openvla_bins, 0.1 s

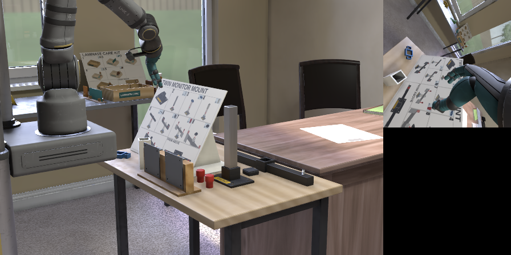R -108 -145 1695, 32 90 28, -22 -22 95, 56, tips 13 5 105, 20 74 105, 6 74 105. Base. Camera 514, -2 -98 -22

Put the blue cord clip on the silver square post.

117 128 144 127 129 137 176 128 128 128 128 128 128 128 128 128 128 128 128
